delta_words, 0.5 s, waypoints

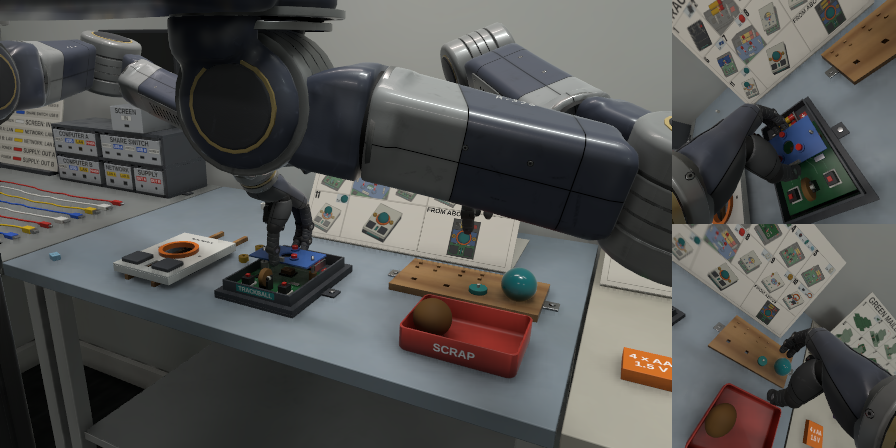R 195 229 723, 0 100 0, 47 0 88, 63, tips 15 8 124, 24 85 125, 7 86 126, -10 40 66, -21 40 59. L -77 326 832, -2 100 -4, -47 -5 -88, 58, tips 15 -9 125, 24 -82 125, 6 -82 125, -10 -41 58, -21 -41 53. Base. Camera 382, 0 32 95, 100 0 0

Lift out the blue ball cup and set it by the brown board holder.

Rt500500500i500500500m500501500r500500500l500500499 L left 22 up 40 away 31 tipaway 0 close 15t501492500i500504500m500506499r499499499l500500499 B500500500
